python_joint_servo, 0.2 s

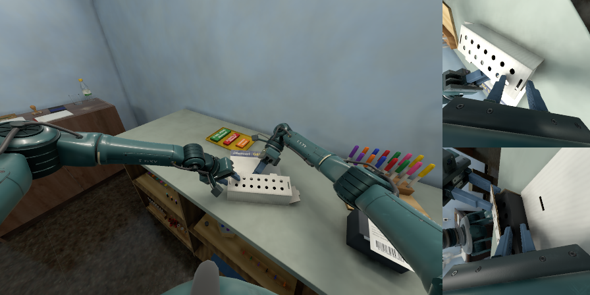R joints 66 26 -58 45 -74 106 -48, 517 -171 59, -45 60 -67, 76 -14 -64, 18. L joints 95 19 -112 96 -100 31 -99, 490 -74 74, 26 -58 -77, 14 82 -56, 42. Torso joints 369. Base. Head -4 36. Camera 117 -7 493, 81 -6 -58, -8 -100 0
right.servo_j([1.147, 0.454, -1.019, 0.794, -1.291, 1.849, -0.843])
right.gripper.move(0.018)
left.servo_j([1.650, 0.335, -1.953, 1.681, -1.748, 0.543, -1.734])
left.gripper.move(0.042)
torso.move(0.369)
base.move(0.000, 0.000, 0.000)
head.move(-0.078, 0.621)

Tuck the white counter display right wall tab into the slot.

right.servo_j([1.148, 0.561, -1.016, 0.906, -1.337, 1.803, -0.900])
right.gripper.move(0.013)
left.servo_j([1.648, 0.329, -1.955, 1.680, -1.748, 0.548, -1.730])
head.move(-0.078, 0.620)
